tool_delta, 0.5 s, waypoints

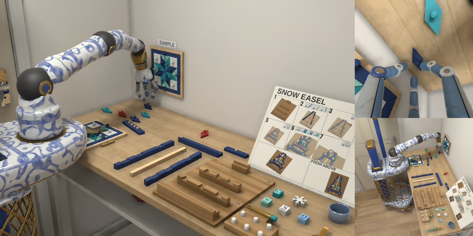R -145 634 1858, 15 98 14, -95 11 30, 32, tips 0 -24 146, 21 12 146, -21 12 147. Base. Camera 696, 0 37 93, 100 0 0

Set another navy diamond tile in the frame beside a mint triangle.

R505506531500500499484t500509500i493496500m507496500 B500500500
